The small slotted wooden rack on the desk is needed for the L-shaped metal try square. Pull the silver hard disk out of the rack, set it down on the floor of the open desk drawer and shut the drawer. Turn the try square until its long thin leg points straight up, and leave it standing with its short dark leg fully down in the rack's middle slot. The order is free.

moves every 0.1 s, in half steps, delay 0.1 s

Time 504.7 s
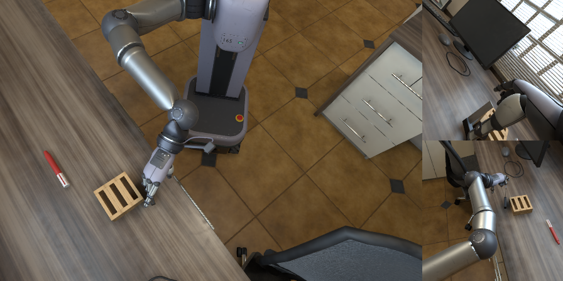C566 R485659284491594466449466421061t512489603i513588604m505537562r492534555e456625380

R488490496486526462500
R487494498485526463500
R486496497485526463500
R486496497483526462500
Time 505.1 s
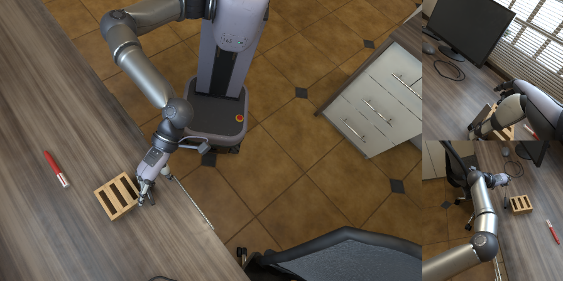C566 R483657283506591458432473432061t512489603i513588604m505537562r492534555e454627381

R484498496484526461500
R484498496484526461500
R486498497486526462500
R487498498486524466500
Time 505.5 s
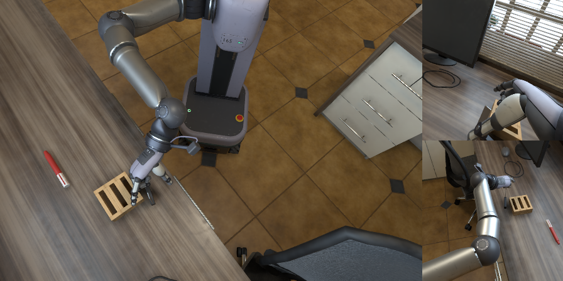C566 R481657282518584448418484445061t512489603i513588604m505537562r492534555e452629383

R489500499488522470500
R492498498489516477500
R496498500493512483500
hold
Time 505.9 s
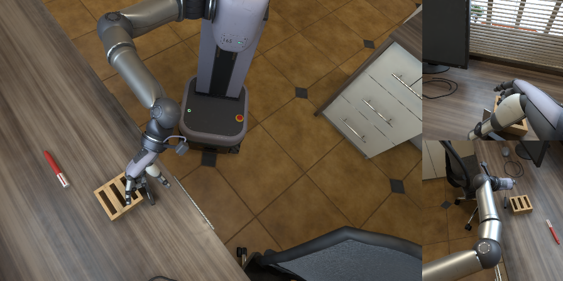C566 R479657282526575440410497457061t512489603i513588604m505537562r492534555e451630384

hold
hold
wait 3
Ri501501500m500500506
R502498501i504501500m499504521
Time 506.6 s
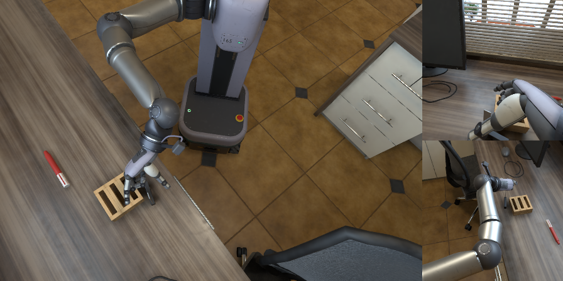C566 R479657281527573438408500460061t512489603i513588604m505537562r492534555e451631384

Ri506500501m499525538
Ri505500501m501544535
Ri502500500m501543519
Ri501499500m500530504
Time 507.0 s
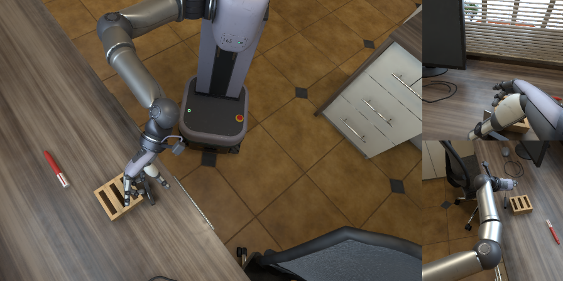C566 R479657281527573438408500460072t512489603i519590604m505559601r492534555e451631384

Rm500515500
hold
R502504501t500505501i501496500m500492500
R500520500498500499500t500511501i501490500m500488500
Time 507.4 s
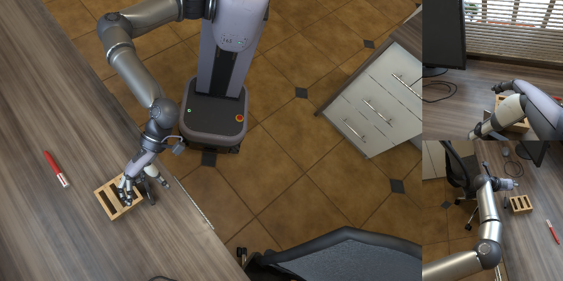C566 R479657281527573438408500460081t512490603i519585605m505589605r492534555e451631384

R500536500t500514501m500489500e498520499
R500542500t500512500m500488500e498524499
R502540501t500512500i500493499m500488500e499522497
R502536501t500512500i500490500m500488500e498518499
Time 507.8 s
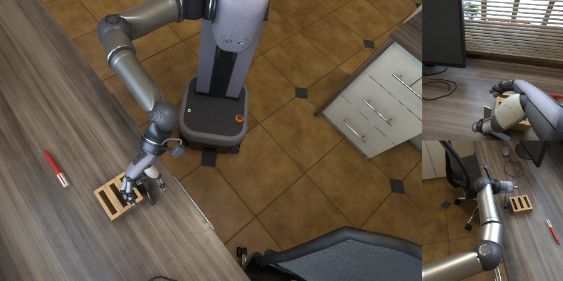C566 R478661281527573437408500460059t513503605i520575606m505575605r492534555e451633384

R502530501t500512500i500489500m500488500
R501522503t500511500i500489500m500492500
Rt500508500i500494500m500494500
Rt500503500i500494500m500496500
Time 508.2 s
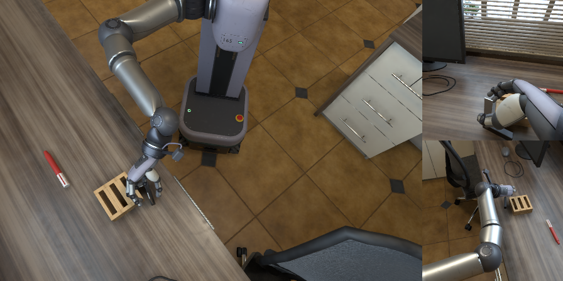C566 R478667281527573437408500460031t513517605i520563606m505560606r492534555e450636384

Ri500497499m500498499
Rt501508498i499494499m500495498r500500499
Rt500501500i500498500m500498500r500500501
Rt500504500i500496500m500497500r500500501
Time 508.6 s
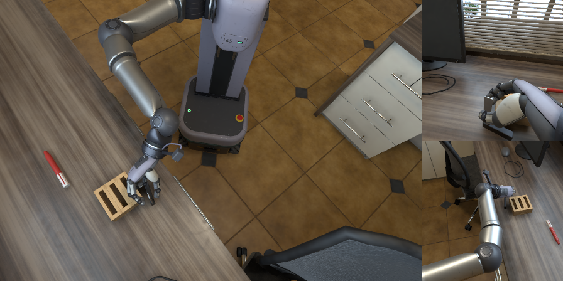C566 R478667281527573437408500460021t513522604i520556605m505556605r492534555e450636384

Ri500496501m500497501
Rt500504500i500495500m500496500
Rt500504500i500495500m500496500
Rt500504500i500494500m500495500
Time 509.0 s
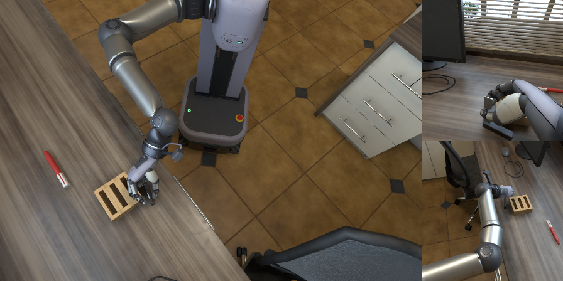C566 R478667281527573437408500460013t513526604i520552606m505552605r492534556e450636384

Rt500504500i500494500m500496500
Rt500504500i500494500m500495500
Rt500504500i500495499m500495500
Rt500504500m500495500
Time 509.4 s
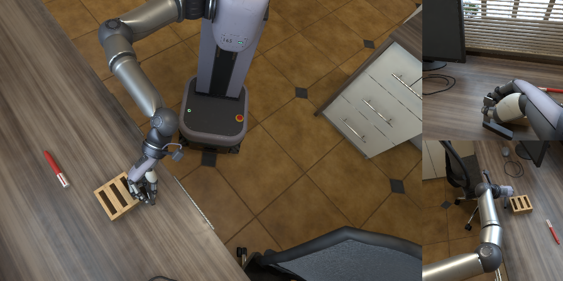C566 R478667281527573437408500460002t513531604i520545606m505546605r492534556e450636384

Rt500507497i499495498m500498498r500500499
Rt502519491i497490496m499493495r500500497
Rt504529484i495485493m499488492
Rt504529484i495484492
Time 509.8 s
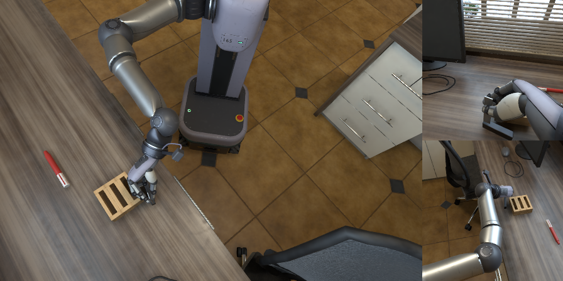C566 R478667281527573437408500460000t513533604i520543605m505544604r492534555e450636384

Rm500487492r500500498
Rt504527485r500500498
Ri495484492r500500498
Rr500500498
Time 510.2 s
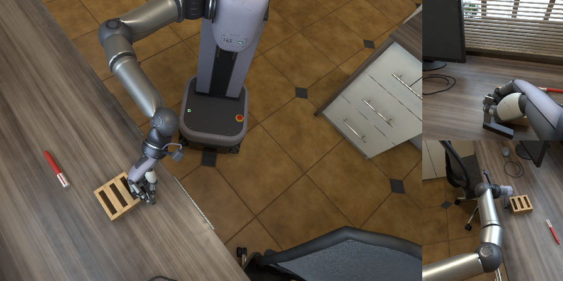C566 R478667281527573437408500460000t512534603i520542605m504543604r492534551e450636384

hold
R502492501r500500498
R502472501
R500448500
R493428501498498504500r500501498
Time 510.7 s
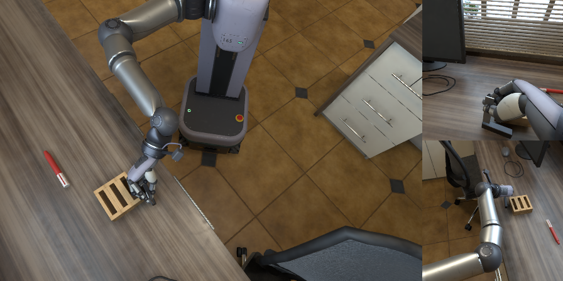C566 R478666281527573437408500460000t512534603i521542605m504543604r492534549e450635384

R481422502496496509500
R461436503492490516500
R444456501488486523500
R433480500486482529500
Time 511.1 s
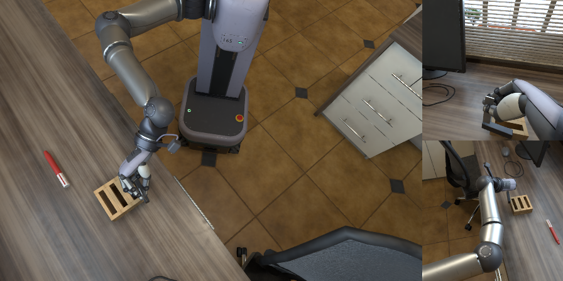C566 R474655281526573436410494457000t512534603i521542605m504543604r492535547e449631385

R433496500485482530500
R448508501488486523500
R466514501492492516500e484518519
R484518501
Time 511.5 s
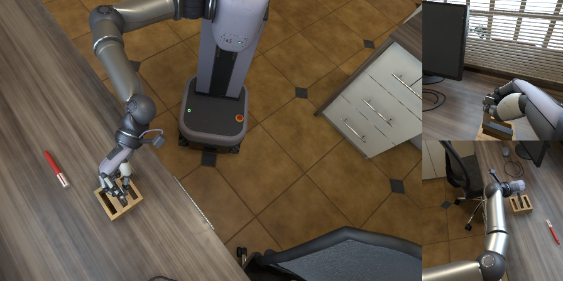C566 R464654281521571433416477450000t512534603i521542605m504543604r492535547e444632391

R495514502
R499508502t505527485i494483491r500501500
hold
hold
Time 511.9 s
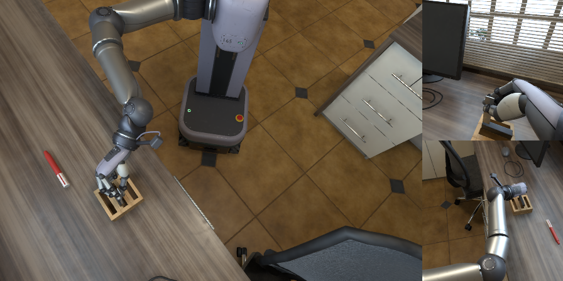C566 R462657281520571432417475450000t512534603i520542605m504543604r492536547e443634392

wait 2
R504498502499498502500
R504500502
R505502503498496504500
R506504505498496504500
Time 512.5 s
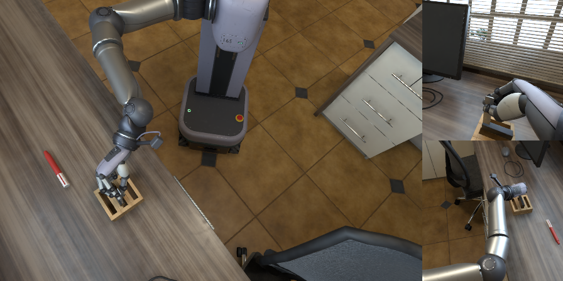C566 R462657281520571432418475449000t512534603i520542605m504543604r492536547e443634392

R508506506496496503500
R508508506496498503500
R508508506
R508508506500500500500
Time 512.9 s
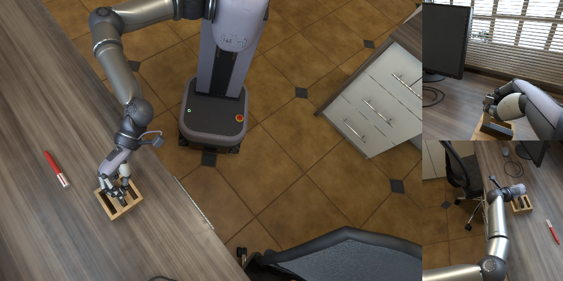C566 R463658281520570431419473448000t512534603i520542605m504543604r492536547e443635393

R504506504504500497500
R500506500508500493500
R496504496510500489500
R495502493511500488500
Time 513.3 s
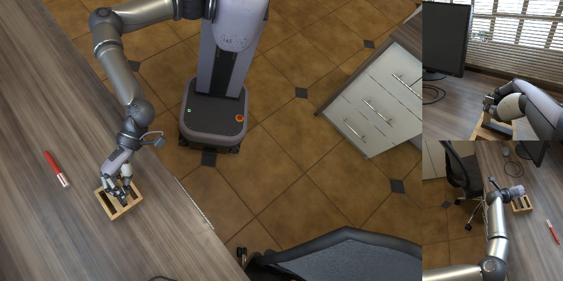C566 R464660282521571432419474448000t512534603i520542605m504543604r492536547e443635393

R493502492511500488500
R492502494509500487500
R492504494508500488500
R492504494508500488500
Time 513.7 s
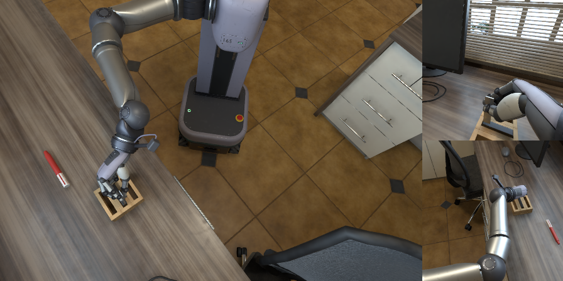C566 R463661280526573437417483447000t512534603i520542605m504543604r492536547e444634392

R494506495509500491500
R496508496509500491500
R496510498
R498510499
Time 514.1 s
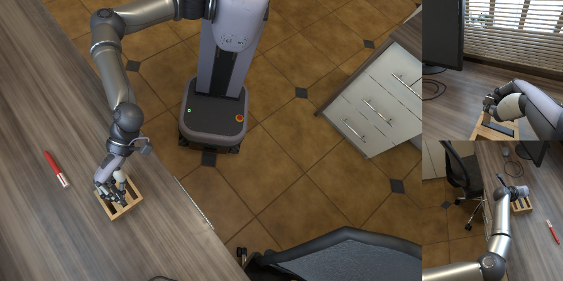C566 R461662279531574440416491446000t512534603i520542605m504543604r492536547e444634391

R499510502501500498500
R499510502
R501510503
R502510501
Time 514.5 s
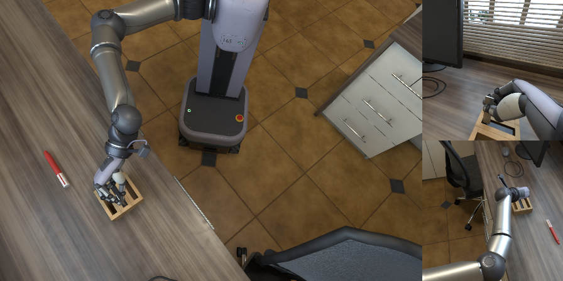C566 R461664279532574441416493446000t512534603i520542605m504543604r492536547e445635390

R502508501
R502508501
R502498501i494482490
hold
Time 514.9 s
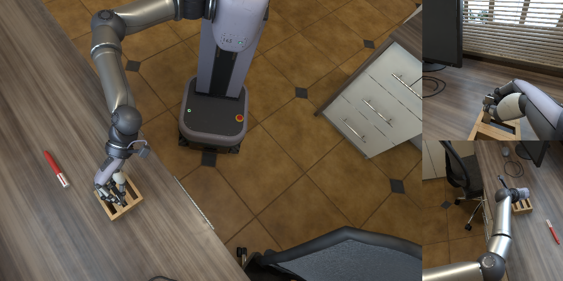C566 R461665279532574441416493446000t513534603i520542605m504543604r492536547e445635390

hold
hold
hold
hold
Rt503521490i495486494m500490495
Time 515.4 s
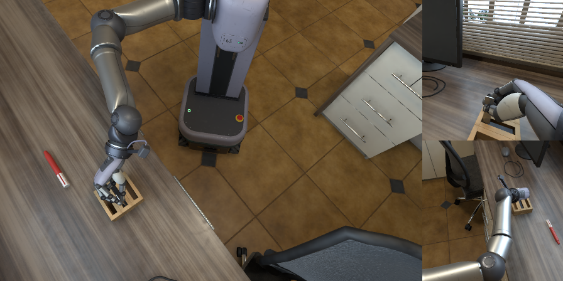C566 R461665279532574441416494446000t513534603i520542605m504543604r492536547e445635390

Rt501508497i498495498m500497498
Rt500499500i500501500m501501500
Rt501499500i500503500m502502500
Rt501498500i500504500m500504500
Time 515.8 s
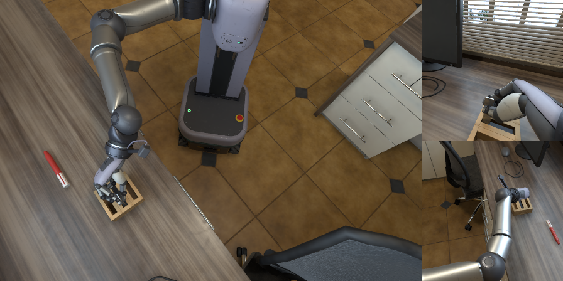C566 R461665279532574441416493446000t512531604i520542605m503544604r492536547e445635390

Rt500497499i500502499m500505500
Rt500488500i501517499m500513501r500499504
Rt500480500i500524499m501520501r500498505
Rt500481501m501518501r500498506
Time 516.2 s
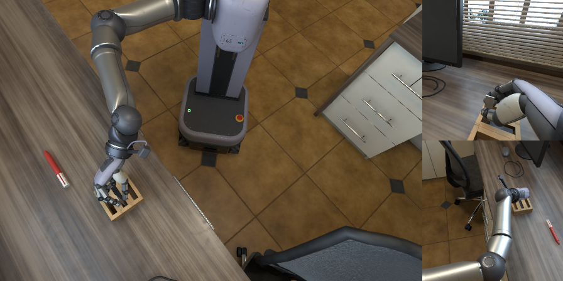C566 R461665279532574441416494446016t512524604i521551605m503554605r492535549e445635390

Ri499515500m502513500r500499504
Rr500500503
Rr500500502
hold
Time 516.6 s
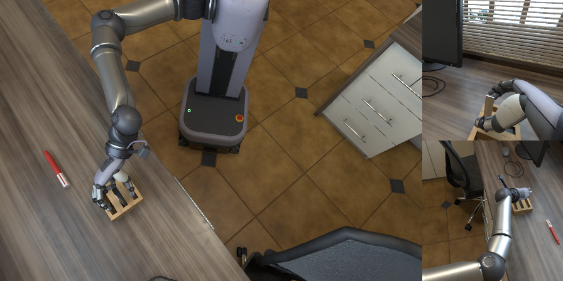C566 R461665279532574441416493446050t512508605i520570605m505570605r492534554e445635390

hold
R502494501
R502480501
R503462504
R504440515
R505428530
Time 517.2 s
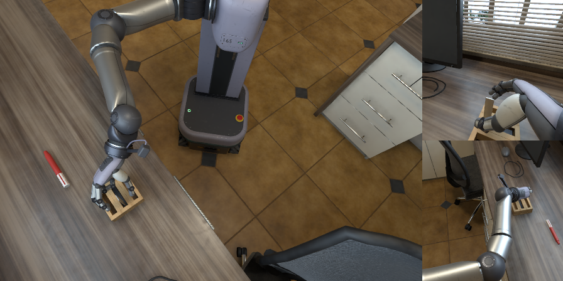C566 R461663279532574441416494446051t512508605i520571605m505571605r492534555e445634390

R505424547
R508428560
R508438569
R510450570
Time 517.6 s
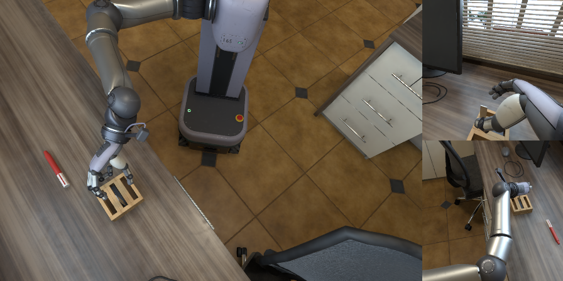C566 R461652285532574441416493446051t512508605i520571605m505571605r492534555e442630395

R508462560
R507474544
R505484525
hold
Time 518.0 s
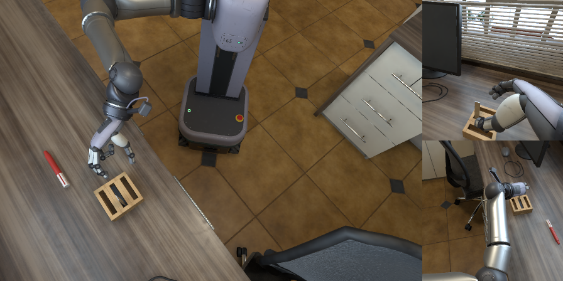C566 R462645295532574441416493446051t512508605i520571605m505571605r492534555e438628402

hold
hold
hold
hold
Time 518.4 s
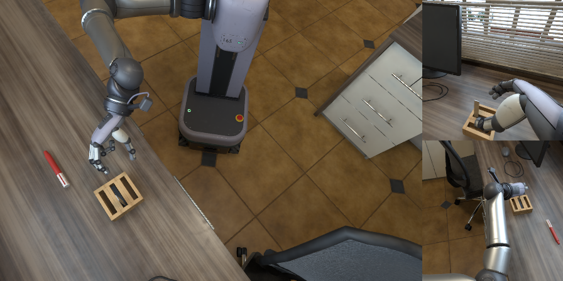C566 R463644296532574441416493446051t512508605i520571605m505571605r492534555e438628403

hold
hold
hold
hold
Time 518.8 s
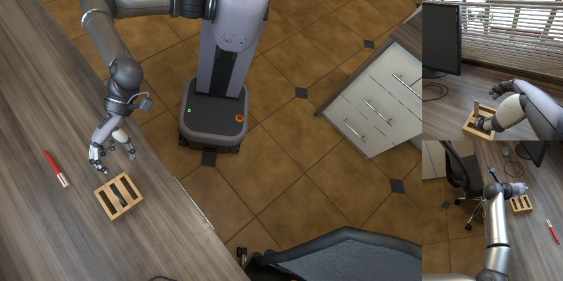C566 R463644296532574441416493446051t512508605i520571605m505571605r492534555e438628403

hold
hold
hold
hold
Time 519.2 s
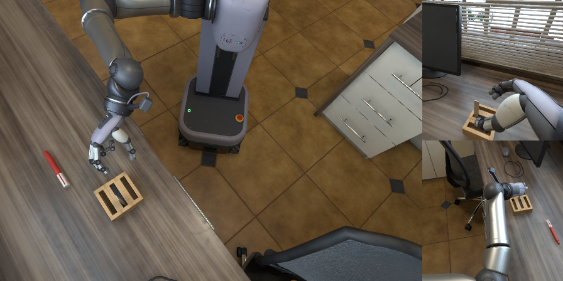C566 R463644296532574441416493446051t512508605i520571605m505571605r492534555e438628403

done
